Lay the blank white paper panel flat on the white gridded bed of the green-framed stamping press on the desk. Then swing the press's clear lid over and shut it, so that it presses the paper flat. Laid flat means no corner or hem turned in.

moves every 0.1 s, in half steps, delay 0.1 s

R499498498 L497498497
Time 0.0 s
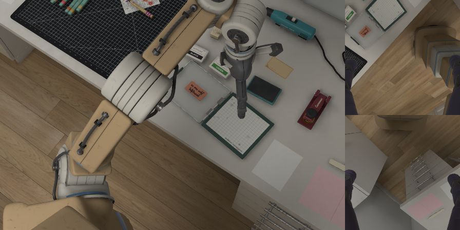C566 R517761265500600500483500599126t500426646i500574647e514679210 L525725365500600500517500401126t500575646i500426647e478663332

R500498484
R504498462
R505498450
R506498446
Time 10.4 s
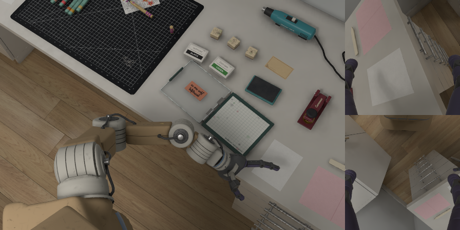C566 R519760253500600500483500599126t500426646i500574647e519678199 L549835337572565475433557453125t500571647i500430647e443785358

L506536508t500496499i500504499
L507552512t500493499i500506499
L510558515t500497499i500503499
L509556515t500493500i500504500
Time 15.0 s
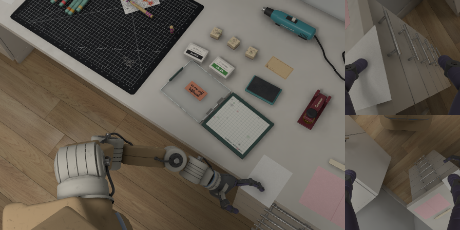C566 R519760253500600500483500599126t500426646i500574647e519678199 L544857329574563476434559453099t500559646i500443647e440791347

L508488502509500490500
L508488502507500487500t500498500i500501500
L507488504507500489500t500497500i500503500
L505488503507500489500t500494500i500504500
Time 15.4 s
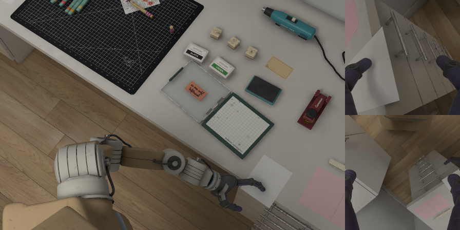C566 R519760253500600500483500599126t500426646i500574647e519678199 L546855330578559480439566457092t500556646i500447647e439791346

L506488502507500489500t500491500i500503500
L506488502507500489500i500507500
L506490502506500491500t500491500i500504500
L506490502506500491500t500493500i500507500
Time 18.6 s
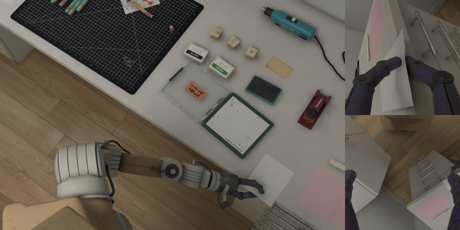C566 R519760253500600500483500599126t500426646i500574647e519678199 L551849333590542487456584469000t500507647i500491648e438793343

Lt500496498i500506497
Lt500491496i500513494
Lt500487493i500520490
Lt500485493i500522490
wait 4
L498490499
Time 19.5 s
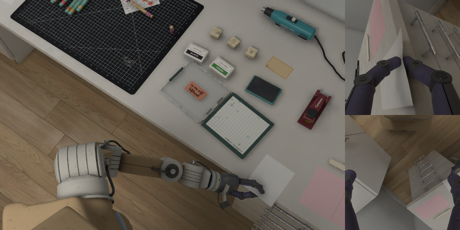C566 R519760253500600500483500599126t500426646i500574647e519678199 L551849333590542487456584469000t500506647i500491648e438793343

L498480499
L499468498
L499458498
L499446498
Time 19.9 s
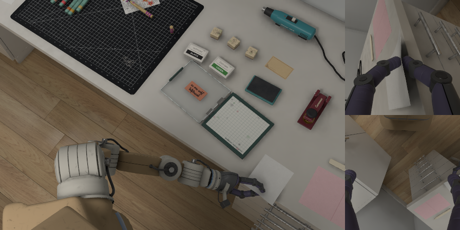C566 R519760253500600500483500599126t500426646i500574647e519678199 L551843333590542487456584469000t500506647i500491648e436792345

L499440498
L499442498
L499450498
L499464498
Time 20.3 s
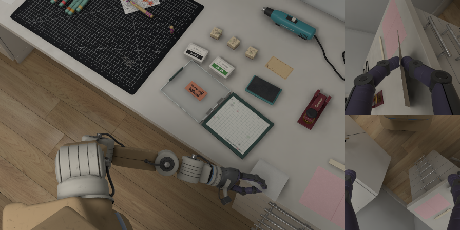C566 R519760253500600500483500599126t500426646i500574647e519678199 L551832333590542487456584469000t500506647i500491648e433790348

L499476498
hold
L499496498
hold
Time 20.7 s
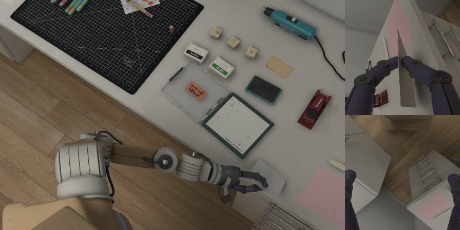C566 R519760253500600500483500599126t500426646i500574647e519678199 L551829333590542487456584469000t500506647i500491648e433790349

hold
L499490504
L497480512
L494470523500498500500
L494464531500494500500
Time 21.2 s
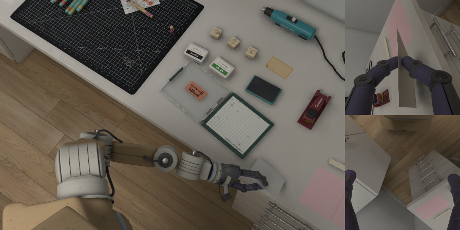C566 R519760253500600500483500599126t500426646i500574647e519678199 L551827335590542487456584469000t500506647i500491648e432788351

L494466538498488499500
L494472540497480497500
L494480538496472499500
L495488534494466498500
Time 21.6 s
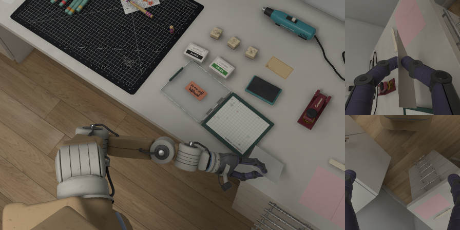C566 R519760253500600500483500599126t500426646i500574647e519678199 L550821344591541497461584462000t500506647i500491648e429788351

L494492531494464498500
L494494531494462498500e504520453
L494494531494462498500
L496494532494464498500
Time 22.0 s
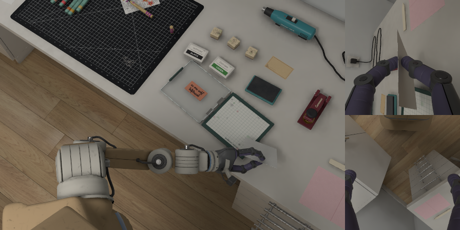C566 R519760253500600500483500599126t500426646i500574647e519678199 L549820351590541516471582451000t500506647i500491648e429791344

L496496532494462498500
L496496532494462498500
L496494532496462499500
L496492532496462499500
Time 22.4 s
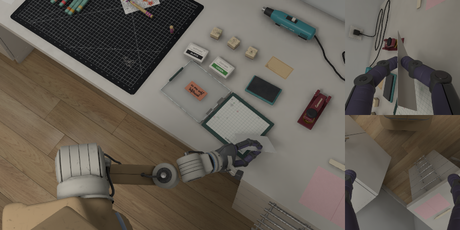C566 R519760253500600500483500599126t500426646i500574647e519678199 L548819359583542538487579441000t500505647i500491648e433795332

L496494532494462498500
L496494532494462498500
L498494532494462498500
L498492532494462498500i500522489
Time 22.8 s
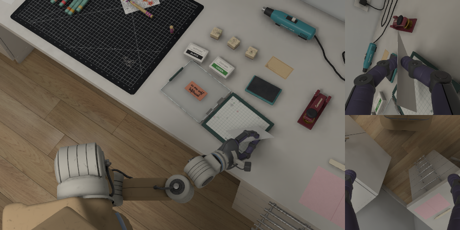C566 R519760253500600500483500599126t500426646i500574647e519678199 L547819368568544559507576436000t500505647i500491648e446797320

L498492532494462500500
L497492534494464500500
L497492534494462498500
L496494532494462498500
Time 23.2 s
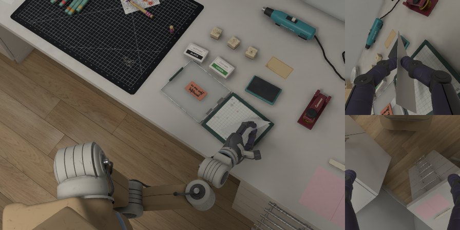C566 R519760253500600500483500599126t500426646i500574647e519678199 L546818376550547573525573436000t500505647i500491648e461795314

L497500528494466500500
L498508524494472498500
L500522516493478496500
L499534510493486496500
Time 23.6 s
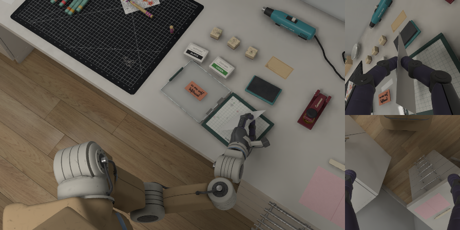C566 R519761253500600500483500599126t500426646i500574647e519678199 L546820382533550580540569440000t500505647i500491648e472790312

L501544502493492496500
L501550496491498494500
L502550492489500493500
L502544492491500494500
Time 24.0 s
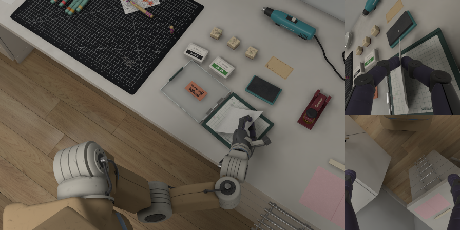C566 R519760253500600500483500599126t500426646i500574647e519678199 L546829383530553579545565439000t500505647i500491648e473790312

L504538491491500494500
L503534490489502493500
L502528492489502493500
L502524494491500494500
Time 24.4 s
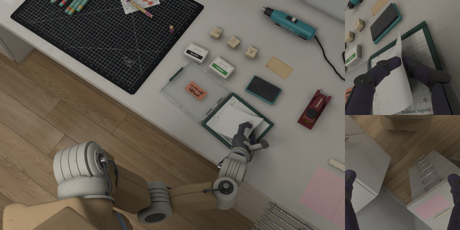C566 R519760253500600500483500599126t500426646i500574647e519678199 L548839381533557575548558435000t500505647i500491649e473790312

L501518496
L501508496497500497500
L499500498
hold
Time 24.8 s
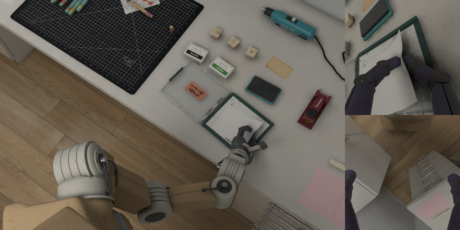C566 R519760253500600500483500599126t500426646i500574647e519678199 L548844381535560572550553432000t500505647i500491649e473790312

hold
hold
L497498503500508500500e486508513
L497498505500516500500e470514519
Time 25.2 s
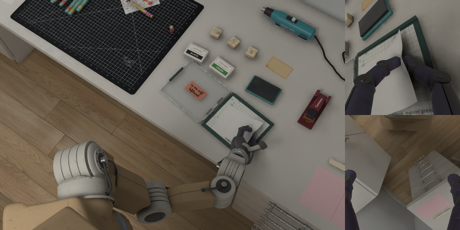C566 R519761253500600500483500599126t500426646i500574647e519678199 L548844381536560572549553431000t500505647i500491649e471791313

L496496507500518500500
L498496506499516498500i500522489
L499498502488510491500t500491495i500516492
L501502498477504486500t500499498i500507496
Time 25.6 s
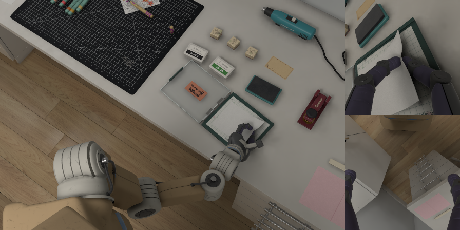C566 R519760253500600500483500599126t500426646i500574647e519678199 L548844382544561566542551425000t500505647i500491649e466793316

L501500498471502484500t500509499i500496498
L501500496469502484500t500505499i500499498
L501498496471500484500t500512499i500491498
L500500494471500484500t500508500
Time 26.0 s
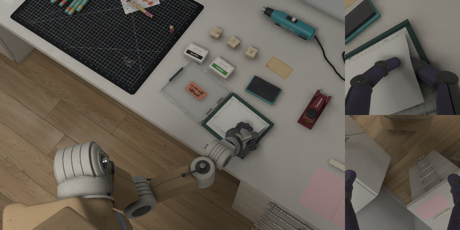C566 R519760253500600500483500599126t500426646i500574647e519678199 L549845381553568551546527416007t500512646i500489646e461795317

L500500494472500482500t500513500i500487500
L500500494471502484500t500512500i500488500
L502498494473502485500t500512500i500494501
L501494496476500488500t500509500i500499500
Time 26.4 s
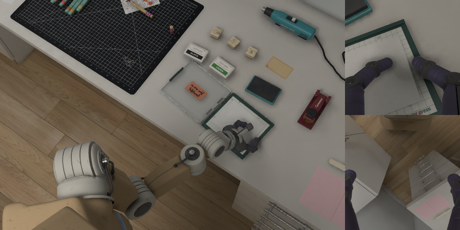C566 R519760253500600500483500599126t500426646i500574647e519678199 L549846380560571537548505412031t500524645i500477646e460795317

L499486496486500492500t500499501i500502501
L499478498t500496501i500504500
L493468502501500498500t500491501i500504501
L488460507t500498500i500506499
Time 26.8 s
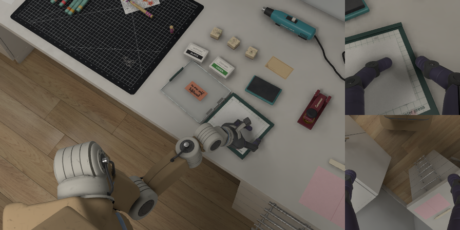C566 R519760253500600500483500599126t500426646i500574647e519678199 L549842380564570531548495412029t500524646i500479647e461795316

L475458518503496497500t500496500i500502500
L458462532505494495500t500496499i500505499
L440472546506492493500t500492498i500510497e472508505
L427480555506490491500t500498500i500502500
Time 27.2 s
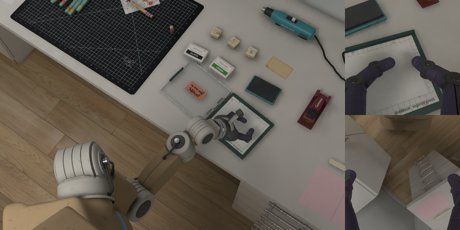C566 R519760253500600500483500599126t500426646i500574647e519678199 L543835386565568535551496414021t500520646i500483646e459795315

L420486562507490489500i500497501
L419486563509490490500
L419488563509488490500
L419492563507488489500
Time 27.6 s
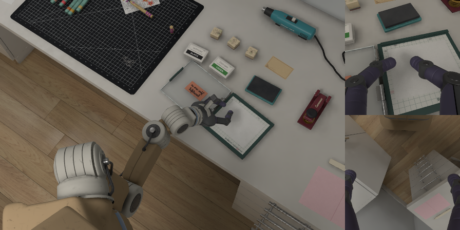C566 R518760253500600500483500599126t500426646i500574647e519678199 L526832400566561543557497418020t500519646i500483646e452797318

L417496565507488489500
L417500563507488489500i500499500
L417504563509488490500
L419506563509488490500
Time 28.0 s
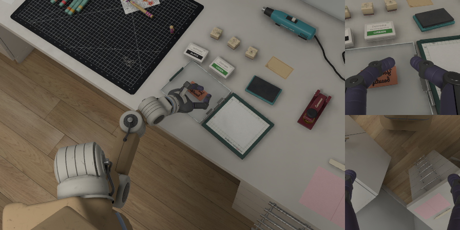C566 R519760253500600500483500599126t500426646i500574647e519678199 L506833416566552554565496424021t500519646i500481647e442797325

L420508562506488491500
L422510560506490491500
L430512554508490492500
L441516544506490493500
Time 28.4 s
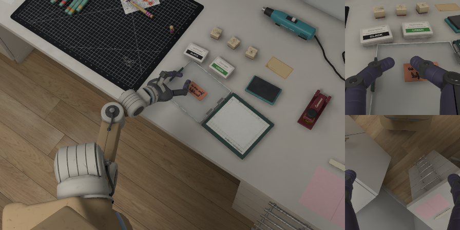C566 R518760253500600500483500599126t500426646i500574647e519678199 L490835430565545561570495429021t500519646i500481647e435796333

L459522530503492495500
L475524518
L488526507502498501500
L494524500
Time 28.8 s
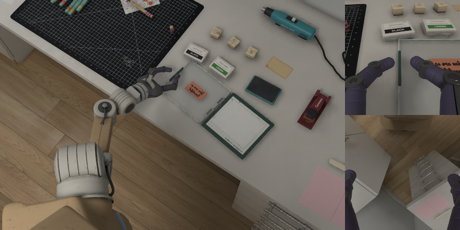C566 R519760253500600500483500599126t500426646i500574647e519679199 L483841435564542564572495431021t500519646i500481647e433794338

L499516498
L501508498
L501504498
hold
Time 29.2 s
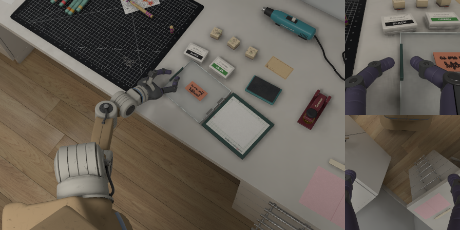C566 R519760253500600500483500599126t500426646i500574647e519679199 L483844435564542565573495432021t500519646i500481647e433794339

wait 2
L499498496
L499500496
L499500496
L499500496
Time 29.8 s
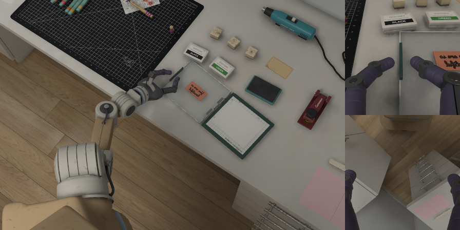C566 R519760253500600500483500599126t500426646i500574647e519678199 L483845435564542565573495431021t500519646i500481647e433794339

L499502498
L499502498
L499502498
L499502498
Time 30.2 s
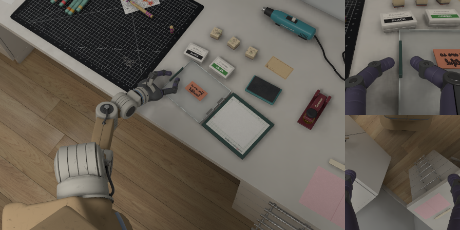C566 R519760253500600500483500599126t500426646i500574647e519678199 L483846435564542565573495431021t500519646i500481647e433794339

L498502499
L498502499
L499502498
L499502498
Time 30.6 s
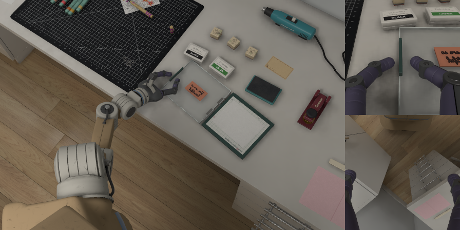C566 R519760253500600500483500599126t500426646i500574647e519678199 L483848435564542565573495431021t500519646i500481647e433793340

L499496498t500501500
hold
hold
hold
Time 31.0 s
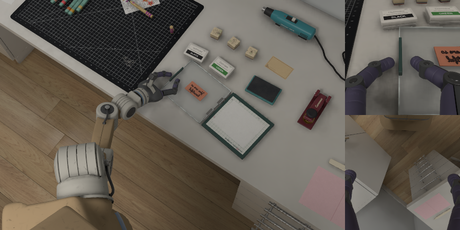C566 R519760253500600500483500599126t500426646i500574647e519679199 L483848435564542565573495431022t500520646i500481647e433793340

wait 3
L501494498t500496500i500505500
hold
Lt500495500i500505500
Lt500496500i500505500
Lt500496500i500505500
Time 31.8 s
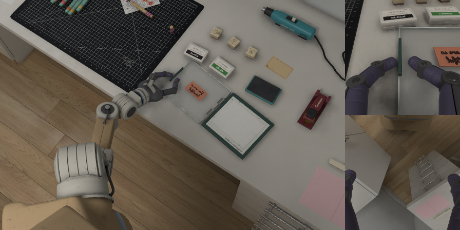C566 R519760253500600500483500599126t500426646i500574647e519678199 L484847435564542565573495431013t500515646i500486647e434793340

Lt500496500i500505500
Lt500496500i500500499
L499496498t500496500i500500499
Lt500496500
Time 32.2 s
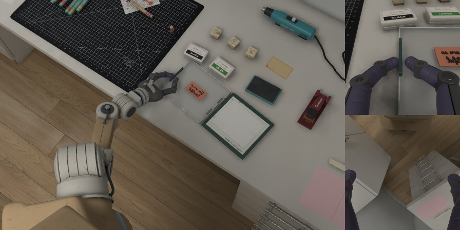C566 R519760253500600500483500599126t500426646i500574647e519678199 L483847435564542565573495432006t500510646i500488647e433793340

Lt500496500
Lt500499500i500502500
Lt500496498i500509497
Lt500493496i500514494
Lt500495497i500511496
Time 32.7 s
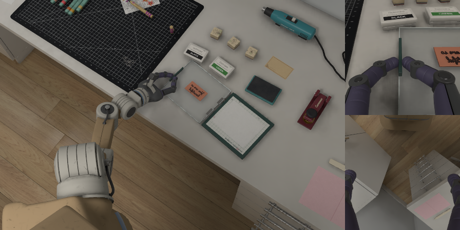C566 R519760253500600500483500599126t500426646i500574647e519678199 L483847435564542565573495432000t500506645i500489646e433793340

Lt500494497i500511496
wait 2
Lt500493497i500511495
Li500512495
hold
Li500513495
Li500513494
Lt500492496i500514494e484496506
Le469492508
Le464490511
Li500515493e463490513
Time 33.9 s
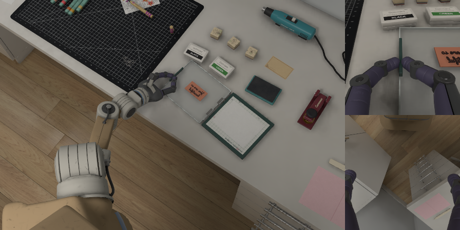C566 R519760253500600500483500599126t500426646i500574647e519678199 L483847435564542565573495432000t500506645i500489646e428792341

Lt500491496e467488514
L499492498e472488513
L499486498504500501500t500490495i500517492e478492506
L499476496509500506500e483498495
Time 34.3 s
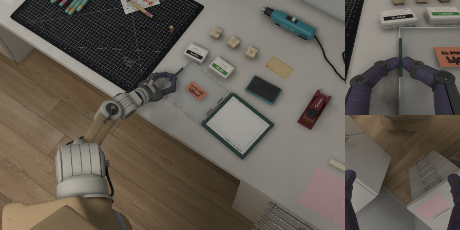C566 R519760253500600500483500599126t500426646i500574647e519679199 L483847435564542565573495431000t500506645i500490646e421790343

L502464494513500512500
L504454493519500515500
L507444489522502518500t500489495i500518492
L510438486526502519500
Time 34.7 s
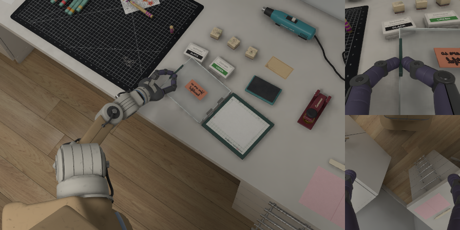C566 R519760253500600500483500599126t500426646i500574647e519678199 L484839434560541569572510432000t500506645i500490646e418790337

L515438483527500522500
L518438480527500522500
L521440477527502522500
L523444475527502522500
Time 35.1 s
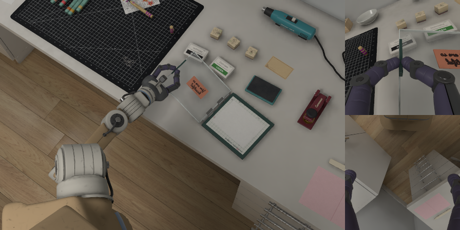C566 R519760253500600500483500599126t500426646i500574647e519678199 L488826431554535576568535436000t500506645i500490646e417792331

L526448472527502522500
L529448468527502522500
L531452467525502521500
L534456466525502521500
